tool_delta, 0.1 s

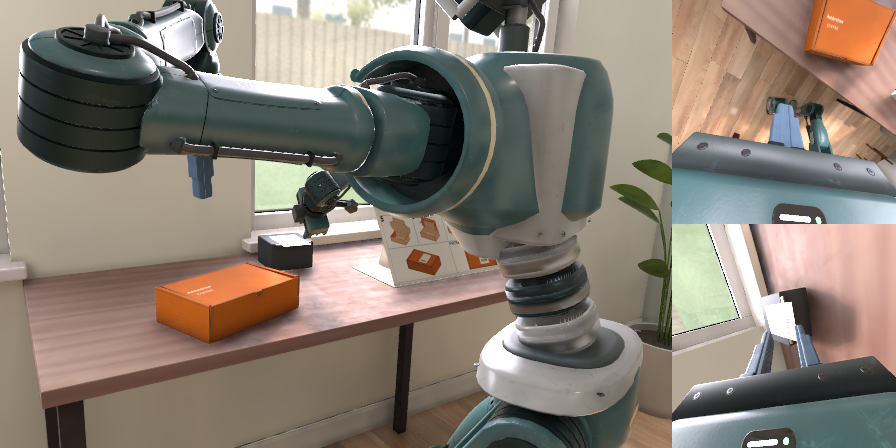R -65 277 1273, -20 58 79, 30 80 -52, 31. L -179 106 715, 0 98 22, 61 -17 77, 0. Base. Camera 410, 1 20 98, 100 -4 0

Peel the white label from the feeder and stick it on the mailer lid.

R487511511499505504500 L500500500500500500501
